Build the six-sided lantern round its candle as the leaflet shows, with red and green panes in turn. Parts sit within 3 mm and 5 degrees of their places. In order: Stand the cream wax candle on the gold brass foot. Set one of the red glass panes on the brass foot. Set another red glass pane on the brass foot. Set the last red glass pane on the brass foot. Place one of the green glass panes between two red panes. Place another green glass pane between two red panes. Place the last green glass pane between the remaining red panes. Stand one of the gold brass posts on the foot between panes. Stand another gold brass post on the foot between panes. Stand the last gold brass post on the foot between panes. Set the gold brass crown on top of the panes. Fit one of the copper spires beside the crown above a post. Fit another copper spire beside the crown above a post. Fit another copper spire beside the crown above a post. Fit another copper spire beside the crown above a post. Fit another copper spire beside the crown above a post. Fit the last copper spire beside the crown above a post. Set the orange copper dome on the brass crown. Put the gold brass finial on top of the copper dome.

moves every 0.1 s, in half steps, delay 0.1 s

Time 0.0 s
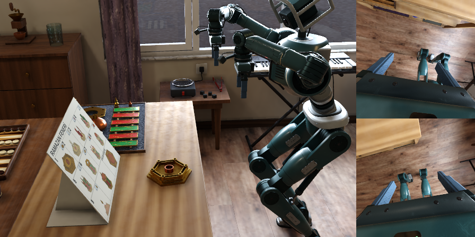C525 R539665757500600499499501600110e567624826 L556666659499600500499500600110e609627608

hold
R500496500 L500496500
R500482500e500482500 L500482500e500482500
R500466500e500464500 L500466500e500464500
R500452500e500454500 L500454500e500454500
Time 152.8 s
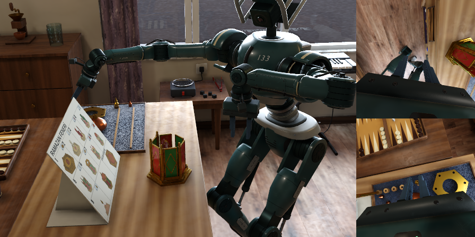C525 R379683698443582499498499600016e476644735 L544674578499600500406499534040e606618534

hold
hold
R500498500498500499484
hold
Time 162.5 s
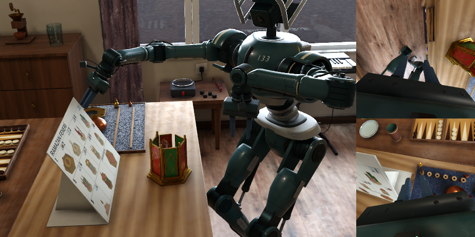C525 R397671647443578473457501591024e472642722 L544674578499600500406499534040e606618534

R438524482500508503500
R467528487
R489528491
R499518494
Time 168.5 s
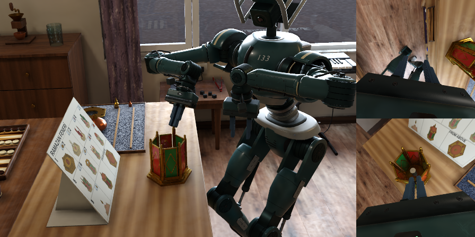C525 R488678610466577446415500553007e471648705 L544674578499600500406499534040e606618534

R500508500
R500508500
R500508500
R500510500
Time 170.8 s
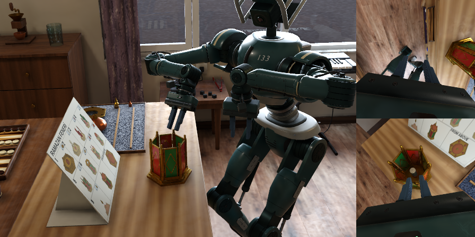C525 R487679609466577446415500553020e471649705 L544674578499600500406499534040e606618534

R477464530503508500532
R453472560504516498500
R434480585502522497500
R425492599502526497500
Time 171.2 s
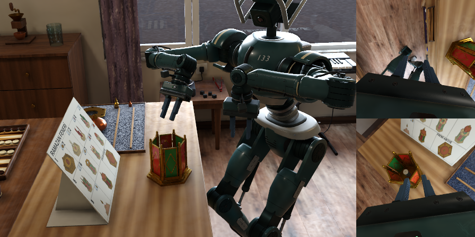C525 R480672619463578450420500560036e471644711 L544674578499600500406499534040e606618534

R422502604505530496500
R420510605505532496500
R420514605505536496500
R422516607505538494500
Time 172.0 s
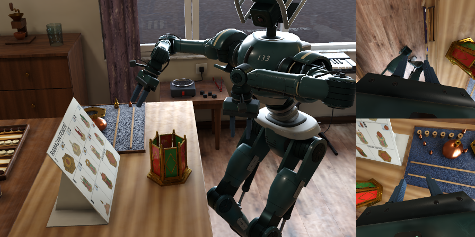C525 R447677665450584478460500592052e484641749 L544674578499600500406499534040e606618534

R425524606503540492500
R425524606502540494500
R426524605502540494500
R427526603502540494500
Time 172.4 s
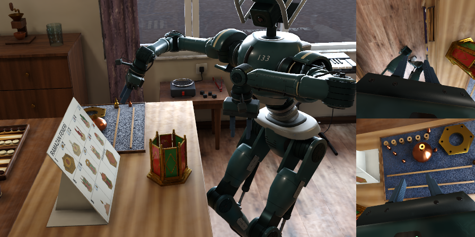C525 R431682688450587494489500599052e491640758 L544674578499600500406499534040e606618534

R426526605501538493500
R427528603501536493500
R429530602499536494500
R430534600500534497500
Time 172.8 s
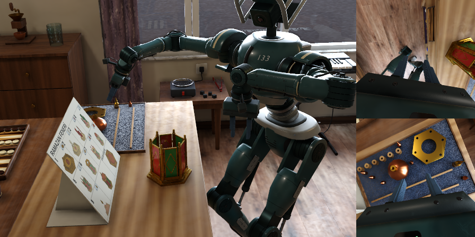C525 R416688711456589508518500598052e493640760 L544674578499600500406499534040e606618534

R428536599500530497500e485504486
R429542594498526496500
R435546586500522497500
R450552570500518497500
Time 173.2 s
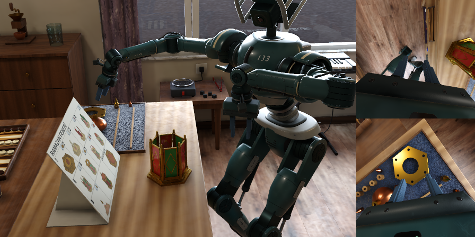C525 R401696732462591516539500592052e490641757 L544674578499600500406499534040e606618534

R463548547500512500500
R480542522500506500500
R494532505
R500516497
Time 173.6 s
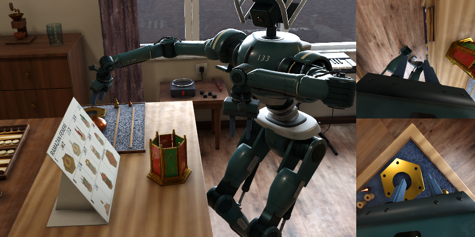C525 R395706742464592518546500589052e486645752 L544674578499600500406499534040e606618534

hold
hold
R500500500
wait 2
R499518502
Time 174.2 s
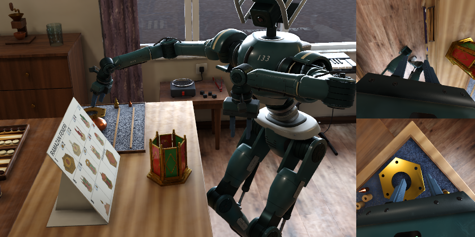C525 R395707741464591519546500589052e486645751 L544674578499600500406499534040e606618534

R496534502500500500494
R497542500
R500538500
R502522501
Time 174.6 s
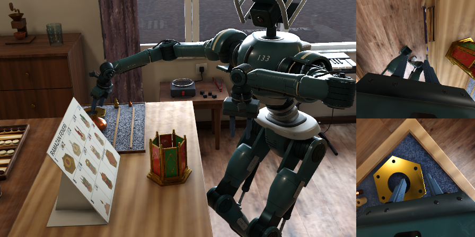C525 R394714742464591519546500589052e485647750 L544674578499600500406499534040e606618534

R500508500
hold
R500500500500500500460
R500500500500500500460
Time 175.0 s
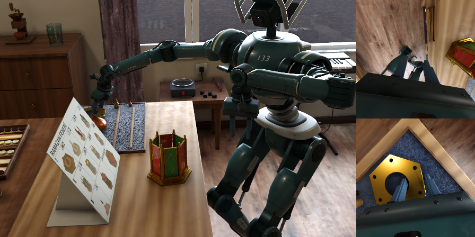C525 R394716742464591519546500589042e485648749 L544674578499600500406499534040e606618534

R500500500500500500462
hold
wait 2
R500480500
R502460497
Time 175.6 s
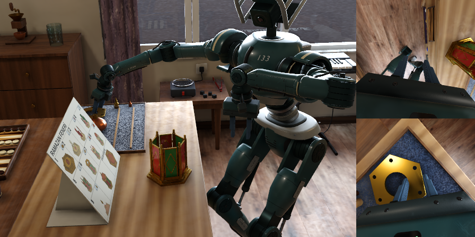C525 R394716742464591519546500589037e485648749 L544674578499600500406499534040e606618534

R508442483500496500500
R519434466500492500500
R529422444499486502500
R537416430499482502500
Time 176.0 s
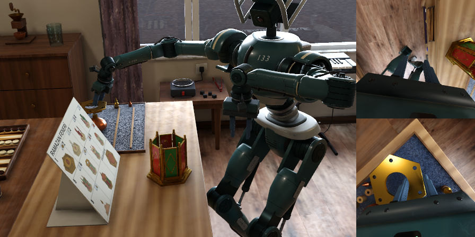C525 R398701735463591517540500592037e488643754 L544674578499600500406499534040e606618534

R543416419500478500500
R548420413498476499500
R550426407498474499500
R551432405498470499500
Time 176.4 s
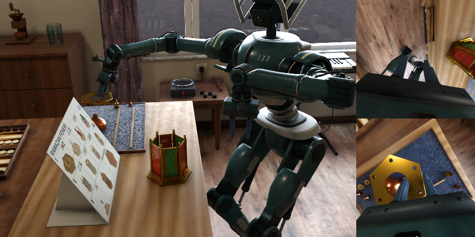C525 R408684716460591510524500597037e489640756 L544674578499600500406499534040e606618534

R553440399500466500500
R555444396500464500500
R555450393498460499500e480488477
R556454392498458499500
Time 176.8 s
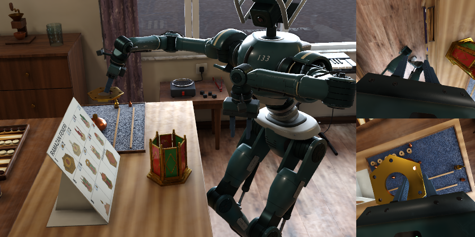C525 R419672695459591499497499600037e486638753 L544674578499600500406499534040e606618534

R559458391498456499500
R560462390498456499500
R560468390498454499500
R560470390500454500500
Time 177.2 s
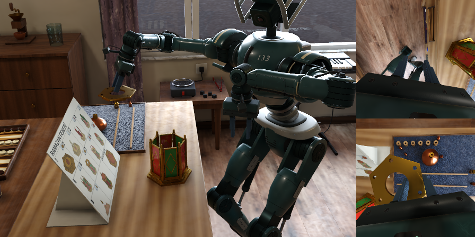C525 R430665674461591488468499595037e482637747 L544674578499600500406499534040e606618534

R563474390498454499500
R563480390498454499500
R563484390497454500500e473492434
R564490388497456500500e477492426
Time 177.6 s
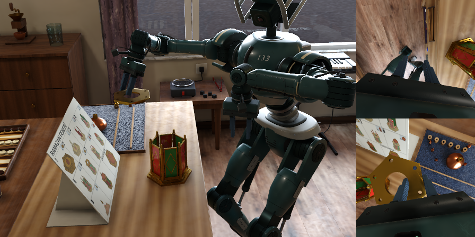C525 R443660650468592475438499578037e475637734 L544674578499600500406499534040e606618534

R563498390500458500500e479496420
R563506390500460500500
R564516392498464499500
R564526395498468499500
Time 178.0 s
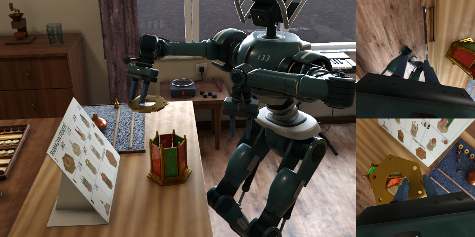C525 R458661623478592466415499553037e470636712 L544674578499600500406499534040e606618534

R560538400498472499500
R554546408498476499500
R542548429498482499500
R528544451497486500500
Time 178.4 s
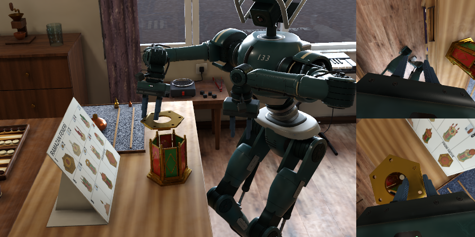C525 R469669604485592463408500538037e470639698 L544674578499600500406499534040e606618534

R514540475
R505534494
R502520501
hold
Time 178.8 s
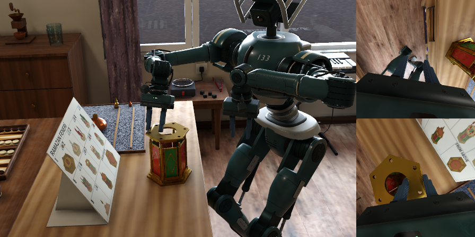C525 R472677600486591462406500534037e471643694 L544674578499600500406499534040e606618534

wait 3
R499500502
R500502500
R500506500
R500508500
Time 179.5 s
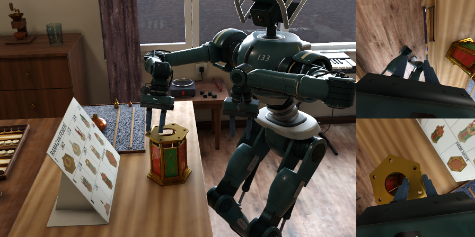C525 R471678600486591462406500534037e471644694 L544674578499600500406499534040e606618534

R500510500
R502510501
R502510501
R500510500
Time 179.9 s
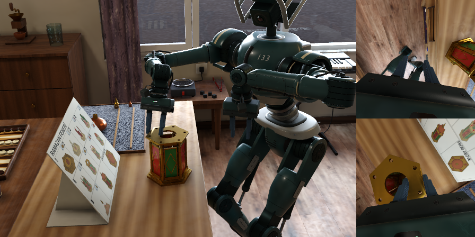C525 R471680600486591462406500534037e471645694 L544674578499600500406499534040e606618534

R500512500
R500510500
R502510501
R502510501
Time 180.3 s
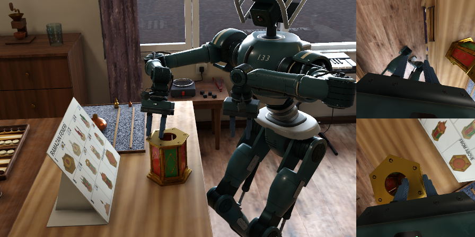C525 R471683600486591462406500534037e471646694 L544674578499600500406499534040e606618534

R500510500
R500510500
R500508500
hold
